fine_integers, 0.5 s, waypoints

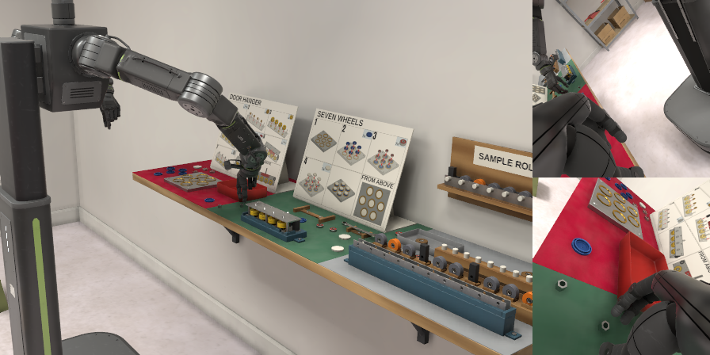R 480 -293 35, 0 0 -100, 41 91 0, 28, tips 13 20 104, 20 59 105, 5 60 105, -8 33 56, -18 33 50. L 313 357 181, 0 0 -100, 14 99 0, 18, tips 13 -18 104, 13 -61 106, 6 -37 62, -8 -34 55, -18 -33 50. Base. Camera -619 -1915 640, 57 78 -27, 81 -59 1
47962,-29341,3525,-6509,-30694,3,2750,1280,1957,10399,1970,5950,10517,511,5985,10488,-840,3340,5558,-1820,3274,5001,31284,35675,18050,-2246,-31316,-25,1808,1269,-1810,10434,1262,-6077,10561,564,-3678,6225,-809,-3372,5516,-1755,-3290,5022,0,0,0

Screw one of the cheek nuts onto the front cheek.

48209,-28208,2590,-5626,-30877,60,2667,1293,1943,10398,1967,5961,10533,510,5996,10556,-801,3394,5502,-1787,3271,4943,31275,35652,18064,-2243,-31321,-62,1866,1288,-1791,10456,1246,-6047,10543,563,-3684,6241,-814,-3391,5440,-1736,-3290,5038,-10,-4,4
